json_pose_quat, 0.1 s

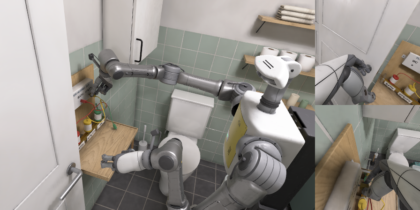R 822 -81 247, 43 40 -81, -12 -87 -49, 2, tips 16 37 135, 20 61 136, 7 48 68, -11 47 60. L 564 221 201, 63 -53 -57, -65 -76 0, 58, tips 13 -14 134, 26 -88 135, 7 -88 135, -11 -44 71. Base. Camera 340 728 790, 15 -84 -53, -96 -25 13
{"right": {"position": [0.822, -0.081, 0.247], "rotation": [0.235, -0.945, 0.111, -0.199], "gripper": 0.002, "thumb": [0.016, 0.037, 0.135], "index": [0.020, 0.061, 0.136], "middle": [0.007, 0.048, 0.068], "ring": [-0.011, 0.047, 0.060]}, "left": {"position": [0.564, 0.221, 0.201], "rotation": [0.160, 0.832, -0.306, 0.435], "gripper": 0.058, "thumb": [0.013, -0.014, 0.134], "index": [0.026, -0.088, 0.135], "middle": [0.007, -0.088, 0.135], "ring": [-0.011, -0.044, 0.071]}, "base": [0.000, 0.000, 0.000]}

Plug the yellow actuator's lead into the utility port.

{"right": {"position": [0.824, -0.081, 0.247], "rotation": [0.235, -0.944, 0.112, -0.201], "gripper": 0.000, "thumb": [0.019, 0.060, 0.126], "index": [0.021, 0.038, 0.126]}, "left": {"position": [0.565, 0.221, 0.201], "middle": [0.007, -0.087, 0.135], "ring": [-0.011, -0.043, 0.071]}}
